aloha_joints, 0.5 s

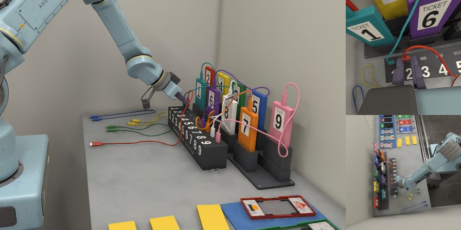R joints -51 47 -17 105 -121 25 147, 601 320 904, 76 0 -65, -1 -100 -1, 14. Torso joints 521. Base. Camera 254 -732 1212, 27 91 -31, 96 -27 3
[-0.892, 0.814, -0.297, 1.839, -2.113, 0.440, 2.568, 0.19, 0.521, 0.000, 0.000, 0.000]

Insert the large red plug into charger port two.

[-0.859, 0.855, -0.252, 1.836, -2.197, 0.488, 2.628, 0.00, 0.521, 0.000, 0.000, 0.000]
